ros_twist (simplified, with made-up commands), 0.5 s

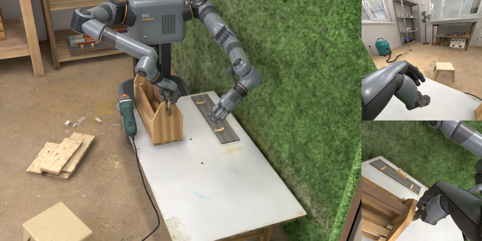R 534 -43 559, 1 0 -100, 2 100 0, 6, tips 16 36 123, 24 56 124, 6 61 125, -14 42 57. L 741 103 605, -29 -48 -83, -80 60 -6, 36, tips 17 -20 124, 26 -73 125, 6 -73 125, -15 -74 121. Base. Camera 2218 -426 1711, -78 20 -59, 24 97 1

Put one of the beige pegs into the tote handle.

right_twist: {linear: {x: 0.003, y: 0.000, z: -0.009}, angular: {x: 0.00, y: 0.00, z: 0.00}}
right_gripper: {position: 0.000}
right_thumb: {thumb_x: 0.001, thumb_y: 0.003, thumb_z: -0.001}
right_index: {index_x: 0.000, index_y: 0.000, index_z: 0.000}
right_middle: {middle_x: 0.000, middle_y: -0.002, middle_z: -0.001}
right_ring: {ring_x: 0.000, ring_y: 0.000, ring_z: 0.000}
left_twist: {linear: {x: 0.000, y: 0.000, z: 0.000}, angular: {x: 0.00, y: 0.00, z: 0.00}}
left_gripper: {position: 0.037}
left_thumb: {thumb_x: 0.000, thumb_y: 0.000, thumb_z: 0.000}
left_index: {index_x: 0.000, index_y: 0.000, index_z: 0.000}
left_middle: {middle_x: 0.000, middle_y: 0.000, middle_z: 0.000}
left_ring: {ring_x: 0.000, ring_y: 0.000, ring_z: 0.000}
cmd_vel: {linear: {x: 0.000, y: 0.000}, angular: {z: 0.000}}
